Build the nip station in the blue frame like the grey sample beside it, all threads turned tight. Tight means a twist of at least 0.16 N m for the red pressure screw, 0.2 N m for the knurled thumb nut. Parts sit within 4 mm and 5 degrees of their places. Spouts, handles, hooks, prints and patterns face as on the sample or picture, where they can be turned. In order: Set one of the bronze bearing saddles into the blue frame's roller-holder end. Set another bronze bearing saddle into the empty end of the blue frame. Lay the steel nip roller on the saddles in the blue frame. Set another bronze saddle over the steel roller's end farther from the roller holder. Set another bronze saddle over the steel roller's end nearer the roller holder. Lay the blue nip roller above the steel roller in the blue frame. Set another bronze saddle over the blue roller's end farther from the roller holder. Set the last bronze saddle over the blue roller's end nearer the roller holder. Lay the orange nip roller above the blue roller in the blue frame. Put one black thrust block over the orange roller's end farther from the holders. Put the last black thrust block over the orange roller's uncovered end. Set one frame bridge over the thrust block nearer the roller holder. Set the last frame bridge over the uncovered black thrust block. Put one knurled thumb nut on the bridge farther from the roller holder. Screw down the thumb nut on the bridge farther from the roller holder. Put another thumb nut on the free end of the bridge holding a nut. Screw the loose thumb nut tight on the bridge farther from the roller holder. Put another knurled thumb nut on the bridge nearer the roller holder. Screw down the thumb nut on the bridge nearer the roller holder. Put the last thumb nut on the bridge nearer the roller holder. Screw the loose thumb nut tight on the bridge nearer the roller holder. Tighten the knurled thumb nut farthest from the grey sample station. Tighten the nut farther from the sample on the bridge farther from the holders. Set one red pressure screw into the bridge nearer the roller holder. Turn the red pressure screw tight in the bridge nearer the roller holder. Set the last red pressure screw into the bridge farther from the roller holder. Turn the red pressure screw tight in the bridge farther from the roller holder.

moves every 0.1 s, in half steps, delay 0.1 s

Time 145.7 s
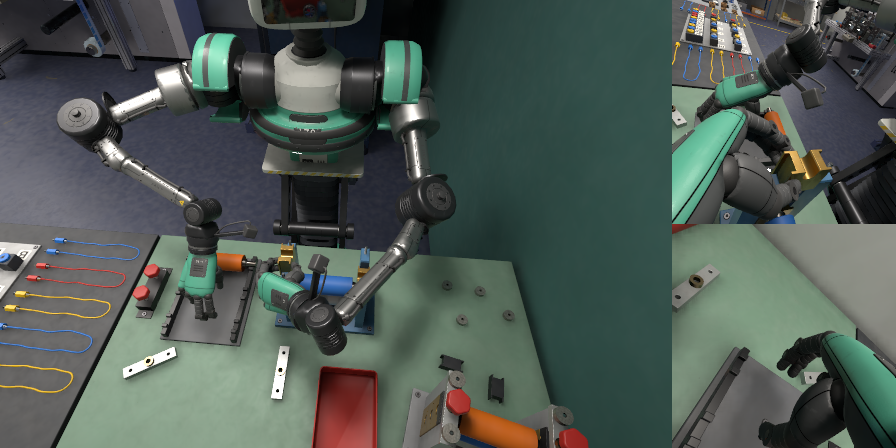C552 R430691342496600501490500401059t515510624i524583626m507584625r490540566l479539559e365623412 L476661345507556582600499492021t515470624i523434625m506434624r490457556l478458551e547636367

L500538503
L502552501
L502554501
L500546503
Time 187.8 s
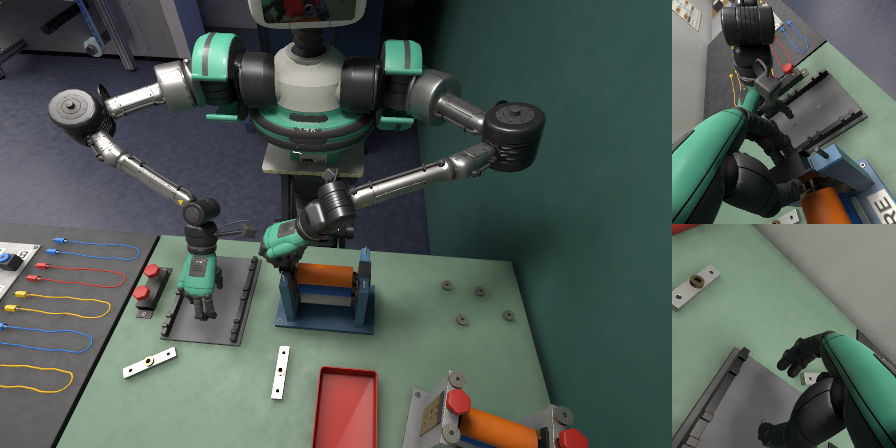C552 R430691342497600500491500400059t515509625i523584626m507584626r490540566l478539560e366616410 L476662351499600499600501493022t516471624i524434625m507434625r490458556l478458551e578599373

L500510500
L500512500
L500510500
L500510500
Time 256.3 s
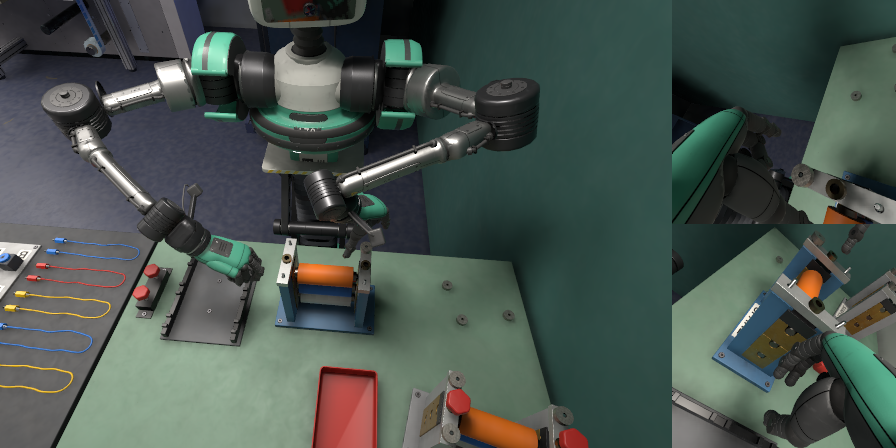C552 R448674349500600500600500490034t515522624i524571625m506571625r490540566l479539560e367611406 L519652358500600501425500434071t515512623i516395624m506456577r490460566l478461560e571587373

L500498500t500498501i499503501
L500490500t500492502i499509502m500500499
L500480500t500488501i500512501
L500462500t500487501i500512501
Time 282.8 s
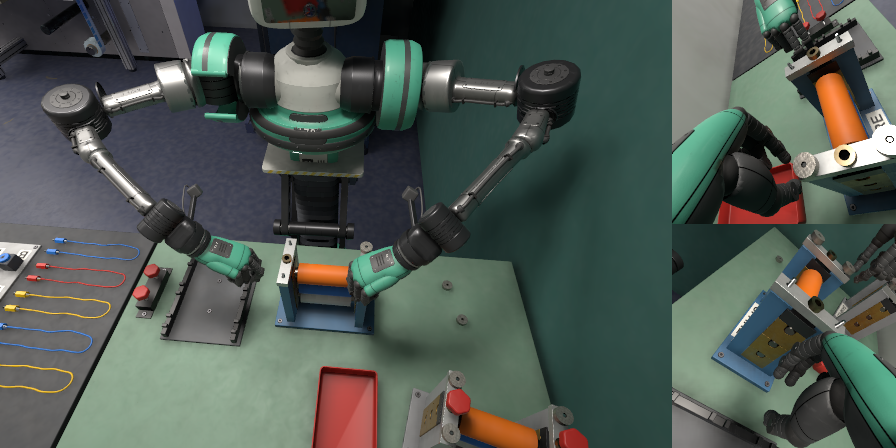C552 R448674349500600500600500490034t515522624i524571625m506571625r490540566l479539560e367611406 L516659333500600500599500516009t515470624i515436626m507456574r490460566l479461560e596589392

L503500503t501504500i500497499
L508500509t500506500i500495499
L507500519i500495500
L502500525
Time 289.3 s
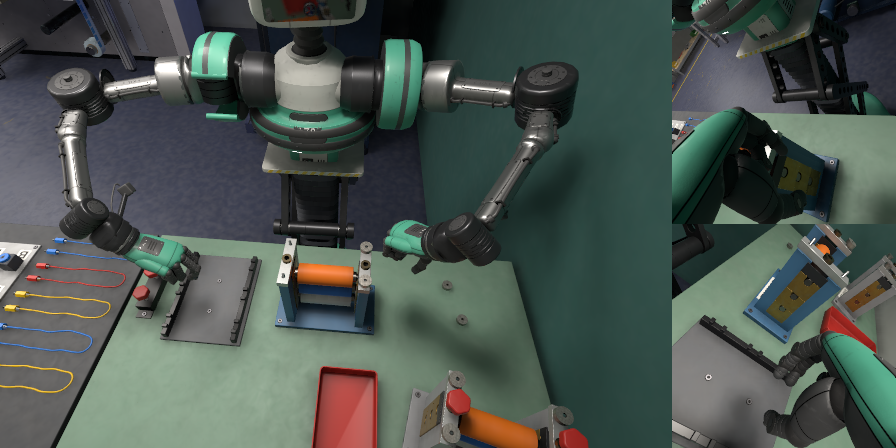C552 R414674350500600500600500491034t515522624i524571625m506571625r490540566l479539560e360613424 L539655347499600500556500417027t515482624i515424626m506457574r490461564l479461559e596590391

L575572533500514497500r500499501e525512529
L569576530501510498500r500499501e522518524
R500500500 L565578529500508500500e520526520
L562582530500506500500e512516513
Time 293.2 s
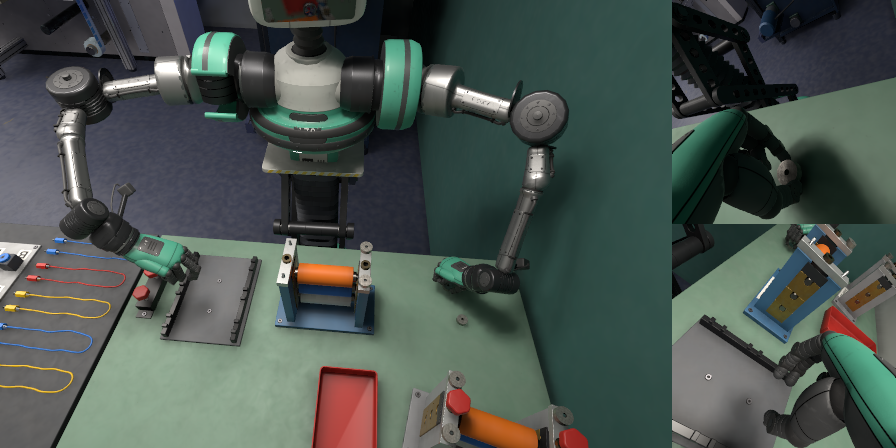C552 R414674350500600500600500491034t515522624i524571625m506571625r490540566l479539560e360612424 L579713364500600500542500409010t515472624i515436625m506457571r490460563l479461557e598601391

Lm500500497r500500497l500500498
Lm500500497r500500497l500500498
L500498500
L500488500m500500497r500499498l500499498
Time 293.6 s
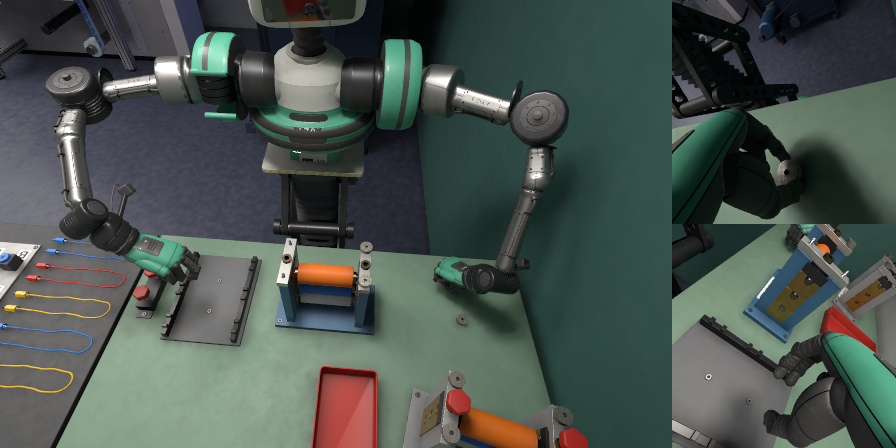C552 R414674350500600500600500491034t515522624i524571625m506571625r490540566l479539560e360612424 L579713364500600500542500409010t515472624i515436625m507456567r490460559l479460554e598601391

L497476500500498500500
L492464501500496500500m500500497r500499499l500499498
L486456504497494500500
L483450504497494500500m500499498r499499499l500499499
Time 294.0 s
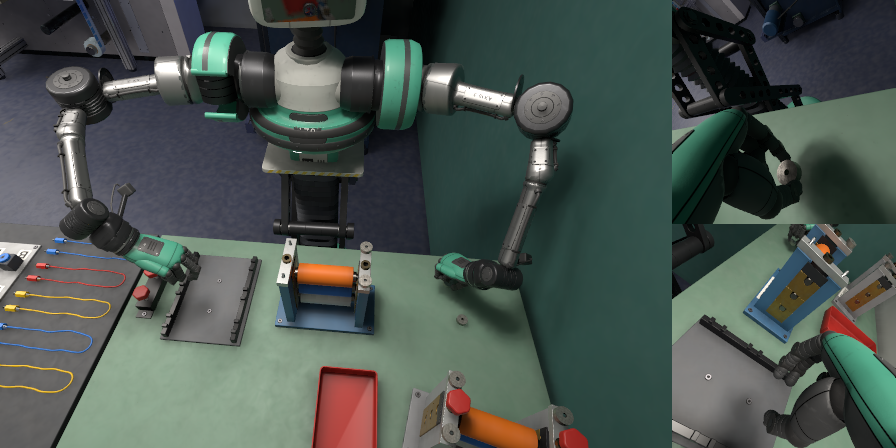C552 R414674350500600500600500491034t515522624i524571625m506571625r490540566l479539560e360612424 L578707364500600500543500410010t515472624i515436625m507456564r490459557l478459552e600599393

L480444504497492500500
L472428505494490500500e517468544
L466412505494488500500m500499500r500499499e518464553
L462404507494486500500e517470554
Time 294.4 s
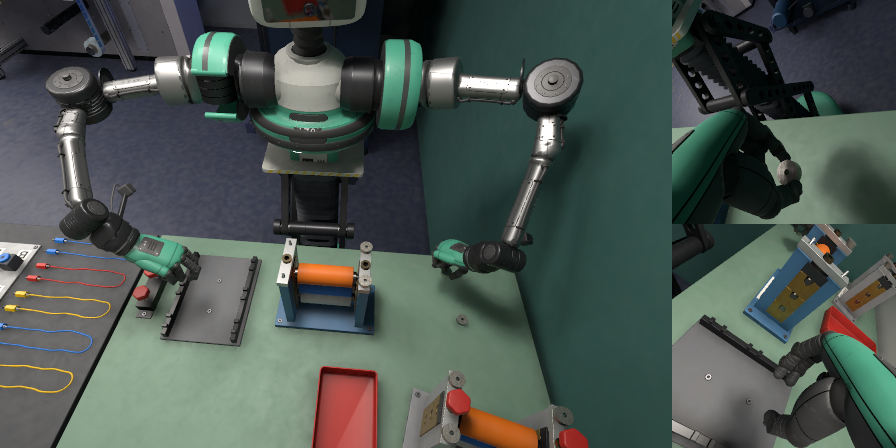C552 R414674350500600500600500491034t515522624i524571625m506571625r490540566l479539560e360612424 L573693365500600495549496413011t515472624i515436625m507455563r490458557l478458551e604593402

L459400507494484500500e515474556
L452402506494484500500e509474548
L442406503494482500500e501470535
L432414499494480500500e494470522
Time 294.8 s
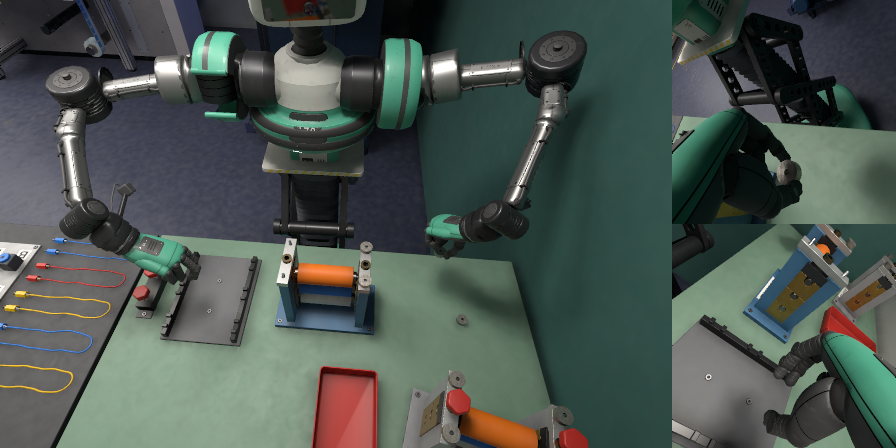C552 R414674350500600500600500491034t515522624i524571625m506571625r490540566l479539560e360611424 L563672366501600491560492420011t515471624i515436625m507455563r490458556l478458551e607587414

L420424497494478500500e487464509
L412438495494476500500e478460494
L404450491494476500500e472458481
L397464488494476500500e471468467
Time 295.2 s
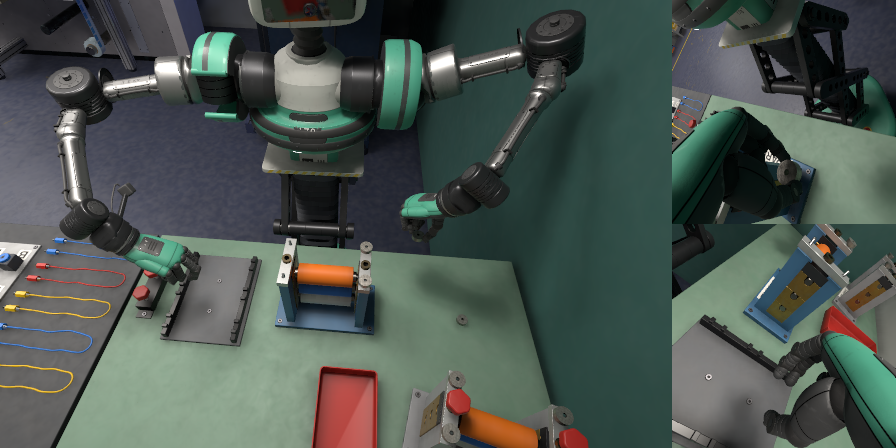C552 R414674350499600500600501491034t515522624i524571625m506571625r490540566l479539560e360612424 L545656365504599486572487432011t515471624i515436625m507455563r490458556l478458551e604579416

L394478485496476502500e474488454
L392488484497476503500e470492445
L392494484497476503500e463492442
L391496485497476503500e460498439
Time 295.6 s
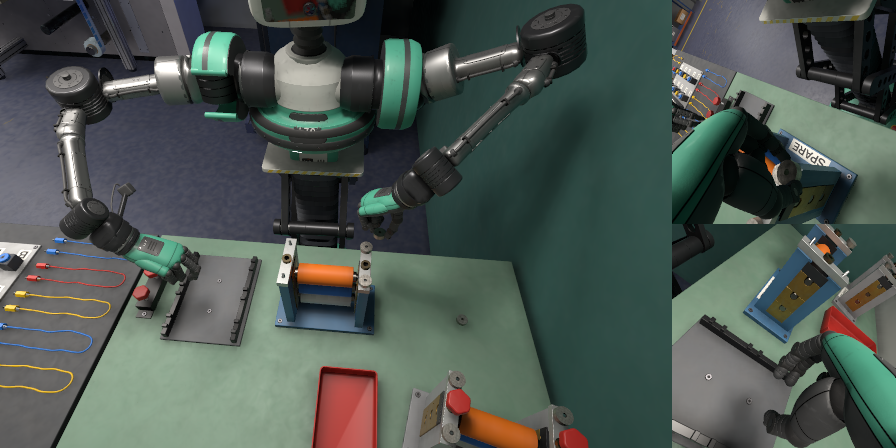C552 R414674350499600500600501491034t515522624i524571625m506571625r490540566l479539560e360612424 L525652363507599485582486444011t515471624i515436625m507455563r490458556l478458551e597573407

L390498484497476503500e457504437
L388496485499474504500e453506435
L390496490500472506500e452508440
L395498496505468510500e452512445
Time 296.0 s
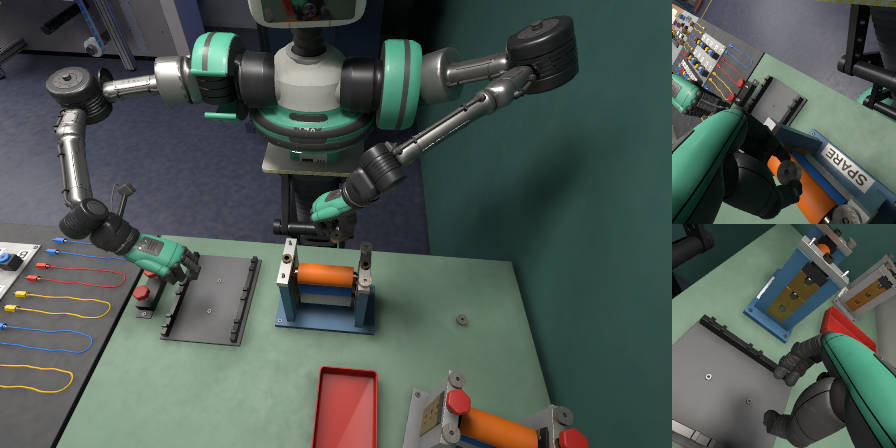C552 R414674350499600500600501491034t515522624i524571625m506571625r490540566l479539560e360612424 L502652360510598486591485460011t515471624i515436625m507455563r490458556l478458551e587572393

L402500503508468512500e455514454
L420502507509470513500t500489497r500499500e462506467
L440506509509474513500e473504479
L462512507506482511500e485510484
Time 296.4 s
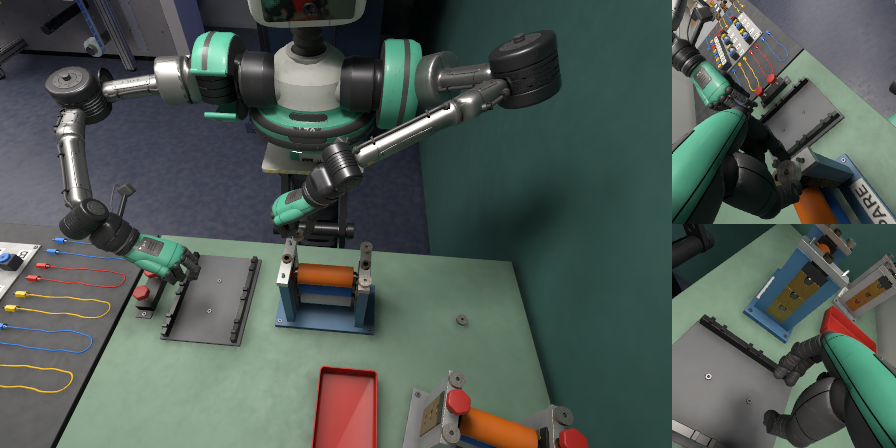C552 R414674350500600500600500491034t515522624i524571625m506571625r490540566l479539560e360612424 L480652362505600494599494484011t515471624i515436625m507455563r490457556l478458551e576573383

L479516506503490505500e493514486
L492510501500496503500
hold
L500500500
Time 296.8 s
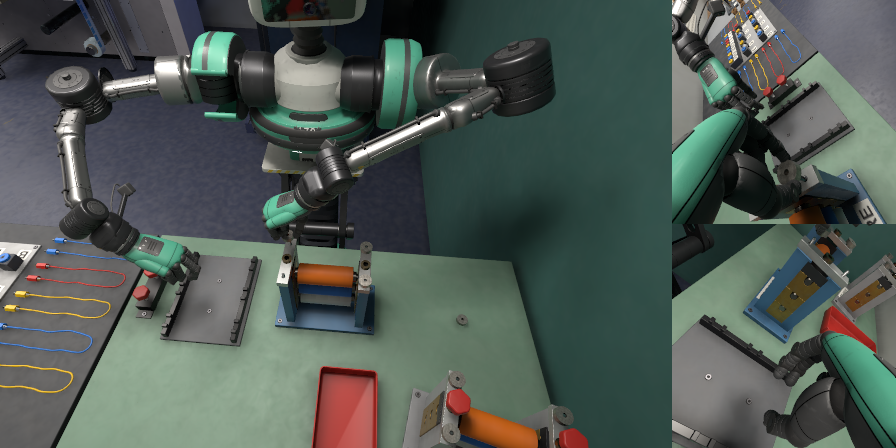C552 R414674350500600500600500491034t515522624i524571625m506571625r490540566l479539560e360612424 L475654363502600497600497491011t515471624i515436625m507455563r490457556l478458551e574575380

hold
hold
L503502500502500501500
L504504498503500503500
L504506498505500504500
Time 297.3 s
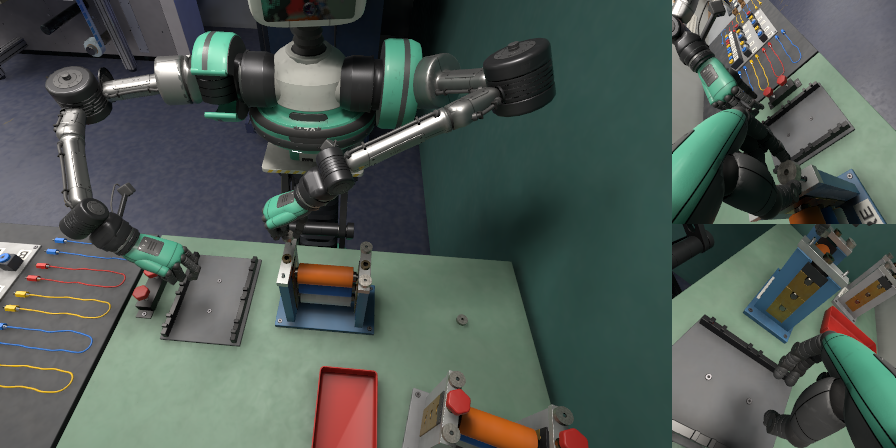C552 R414674350500600500600500491034t515522624i524571625m506571625r490540566l479539560e360612424 L475655363502600497600498491011t515471624i515436625m507455563r490457556l478458551e574576380

L504504498506500502500
L503502500
L500502500
L500504500
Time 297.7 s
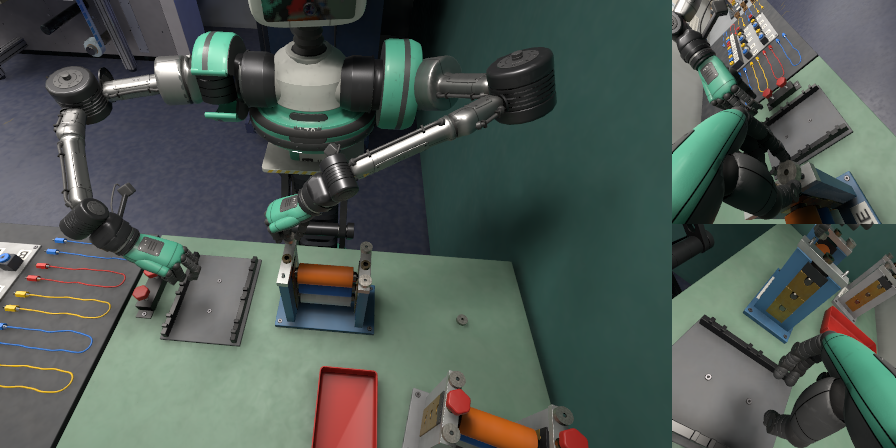C552 R414674350500600500600500491034t515522624i524571625m506571625r490540566l479539560e360612424 L476656363500600500600500491011t515471624i515436625m507455563r490457556l478458551e576578380

L500506500
L502504501
L502504501
L500504500
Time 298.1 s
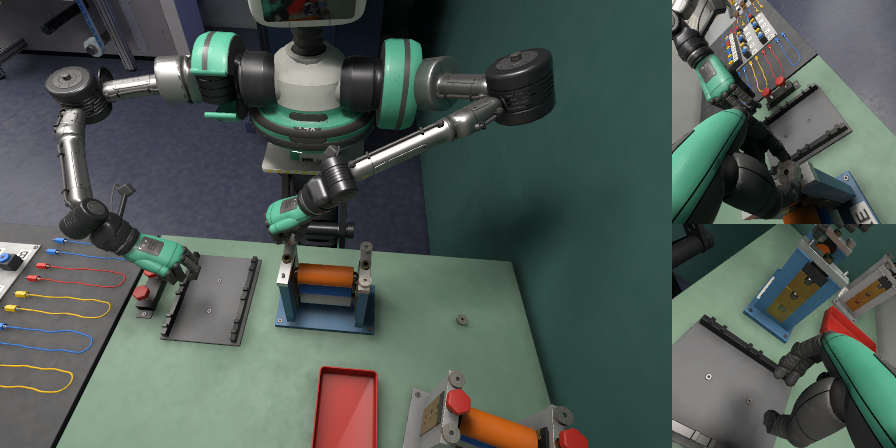C552 R414674350500600500600500491034t515522624i524571625m506571625r490540566l479539560e360612424 L476657363500600501600500490011t515471624i515436625m507455563r490457556l478458551e576579379

L500506500
L500506500
L499504502
L499504502
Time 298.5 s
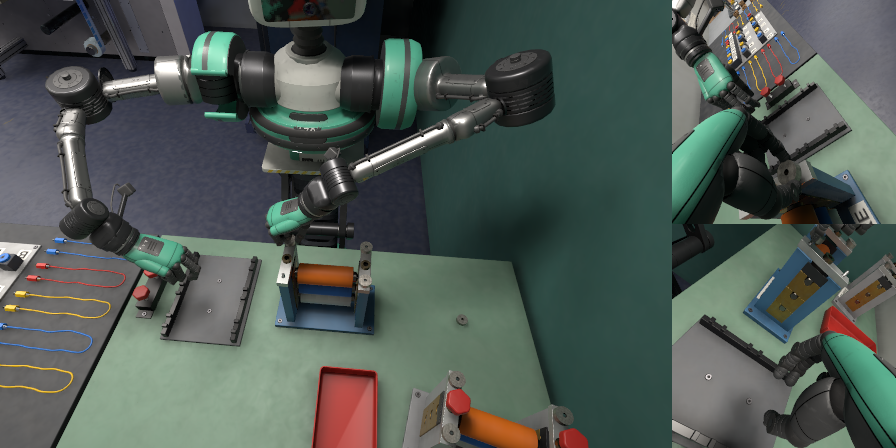C552 R414674350500600500600500491034t515522624i524571625m506571625r490540566l479539560e360612424 L476658363500600500600500491011t515471624i515436625m507455563r490457556l478458551e575579379

L500504500
L500506500
L500506500
L500498500
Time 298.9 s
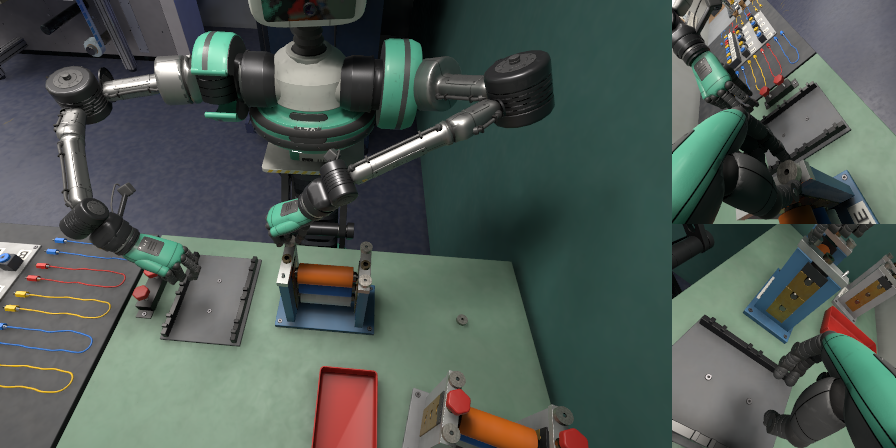C552 R414674350500600500600500491034t515522624i524571625m506571625r490540566l479539560e360612424 L476659363500600500600500491011t515471624i515436625m507455563r490457556l478458551e575579379

hold
hold
hold
hold
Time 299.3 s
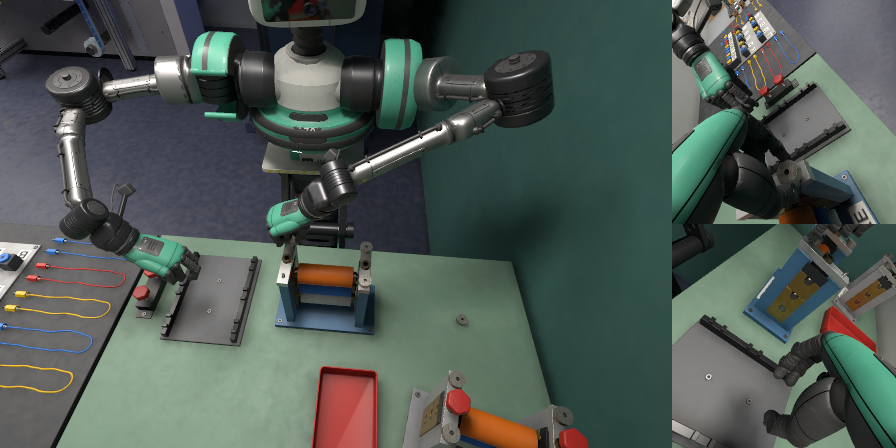C552 R414674350500600500600500491034t515522624i524571625m506571625r490540566l479539560e360612424 L476659363500600500600500490011t515471624i515436625m507455563r490457556l478458551e575579379

hold
L501500498t501493498i501506499
L504498498500496500500t500498500i500502500
L503498497500480500500t500501500i500499500
L501500498498462499500t500502500e489458519
L500500500498452499500t500503500i500499500e493466518
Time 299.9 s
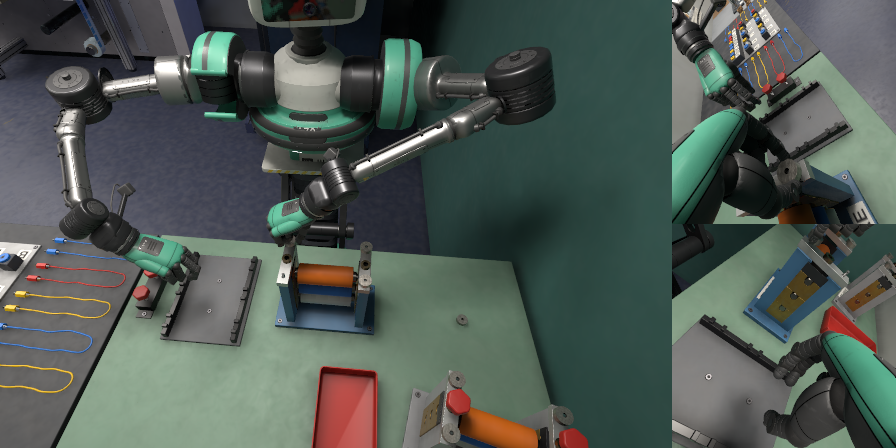C552 R414674350500600500600500491034t515522624i524571625m506571625r490540566l479539560e360612424 L476659363500600501600500497012t515472624i515434625m507455563r490457556l478458551e575577380

L500498503500448500500t500503500i500499500e500482513
L502500501502448501500t500500501m500501505r500502505l500502504e500492506
L500500500502444501500t500497500i500504499m500502511r500503510l501503508e500504497
L498500499500436500500t501490498i501511497m500501508r500502507l501502506e499518486
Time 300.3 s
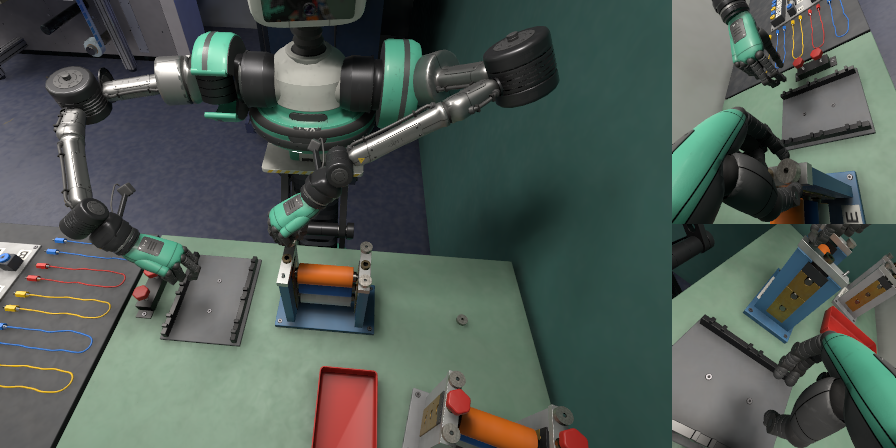C552 R414674350500600500600500491034t515522624i524571625m506571625r490540566l479539560e360612424 L477659363501600500594499533016t515474624i515432626m507455564r490458557l478459552e574572383

L498500499500434500500t501485496i502517496m500500501r500499500l501500500e494530476
L498498499500440500500t501487496i502516496m500500497r500500497e494542471
L501498498499458502500m500500497r500500497e498544475
L503498500499500502500t503487496i502514496m500500497r500500497l500499498
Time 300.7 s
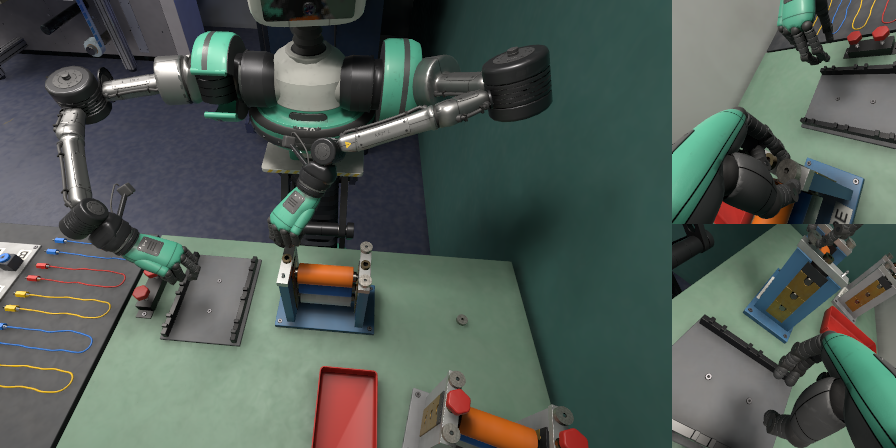C552 R414674350500600500600500491034t515522624i524571625m506571625r490540566l479539560e360611424 L476659363500600500573500568009t514470624i515435625m507456570r490459563l479461556e573578378

L504498498500538500500t505488497i502512497m500500497l500499498
L503500500501558498500t505489497i502511497m500500497r500499497l500499498e520482520
L504498501500564500500t503490498m500500497r500499497l500499498
L502498501500566500500t500492498i501510497l500499498e511488512
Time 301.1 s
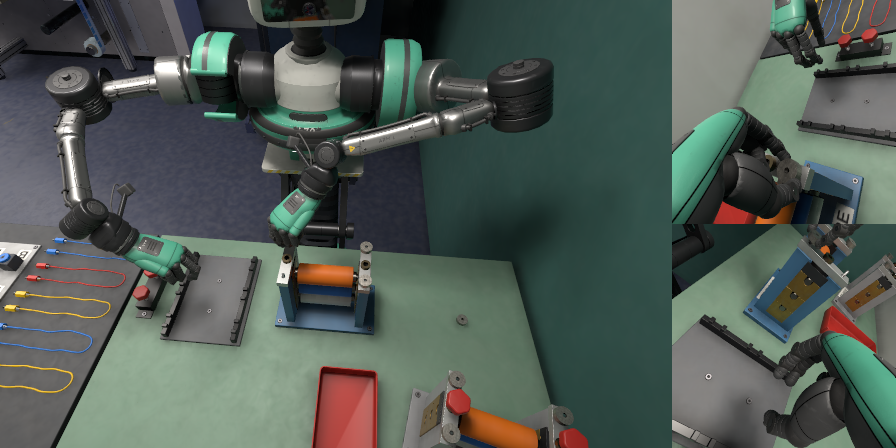C552 R414674350500600500600500491034t515522624i524571625m506571625r490540566l479539560e360612424 L476659363500600500581500558009t516470624i515435625m507456566r490459559l479459553e576581379

L501498498499566502500t499494498i501510497m500499498
L503498500499564502500t499495499i501509498r499499499
L504500498499564502500
L504500498502564501500t500497499i501505499
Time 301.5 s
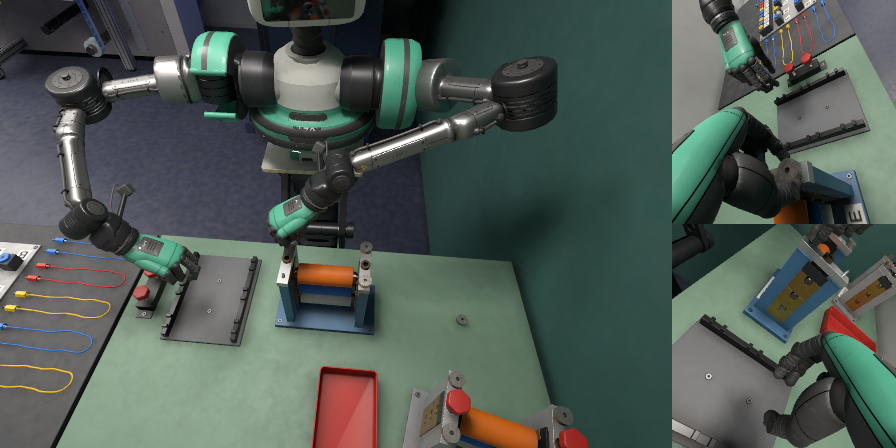C552 R413675350500600500600500491034t515522624i524571625m506571625r490540566l479539560e360611424 L476659363501600500599499514010t516470624i515434625m507456563r490458557l478458551e579583379

L504500498502562501500t501500500i500501500m500501501r501501500
L501498498t500502500i500500499e481482494
L499498502500486500500t500503500i500500499e487448512
L499498502500454500500t500503500i501499500
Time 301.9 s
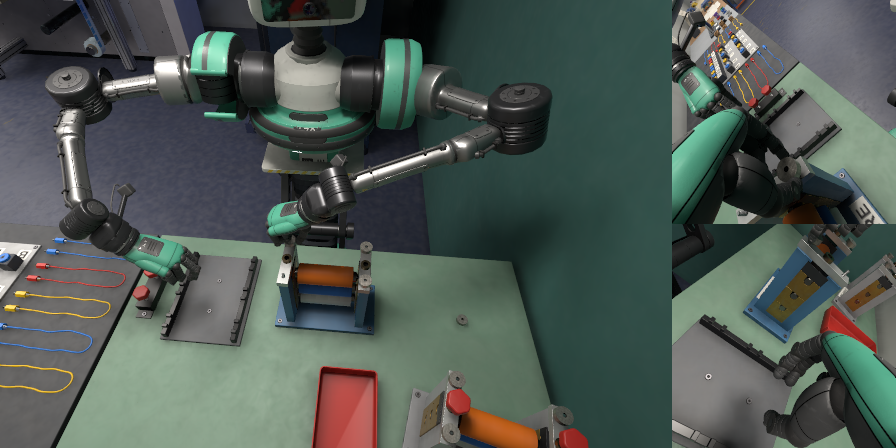C552 R414675350500600500600500491034t515522624i524571625m506571625r490540566l479539560e360611424 L477659362500600500597500475011t517470624i514432626m507456564r490458557l478458551e578589376

L499498502499446502500t500503500i500498500
L499498502499448502500t500503500e478426529
L499498502500448500500t499503500i500499500m500500504r500501502l500501503e485452521
L497498500503446500500t498498500i500504500m499500510r499501510l501503508e494480510
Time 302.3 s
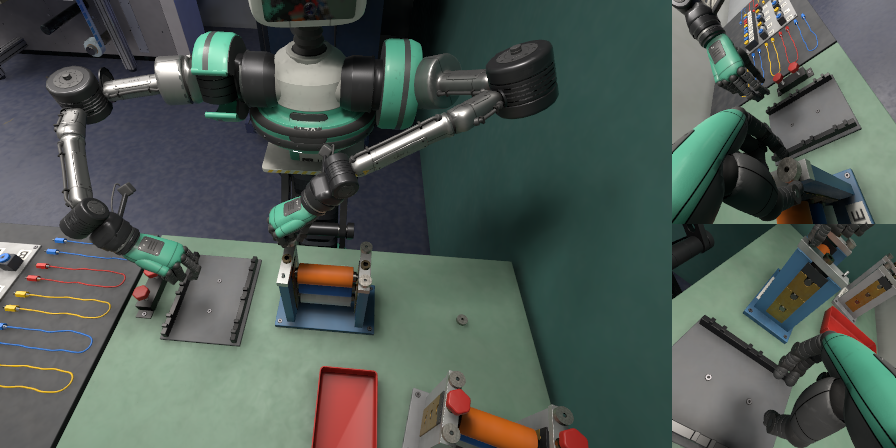C552 R414674350499600500600500491034t515522624i524571625m506571625r490540566l479539560e360611424 L477659363500600500600500507015t517473624i515431625m507456564r491458557l478458551e575575381

L499500502502444501500r499501509e500502500
L500498500500442500500t499497501i500505500e504518490
L500498497500442500500t500499500i500503499e501532480
L500500497499440502500t501495499i501508498m500500499r500500498l500499499e492532475
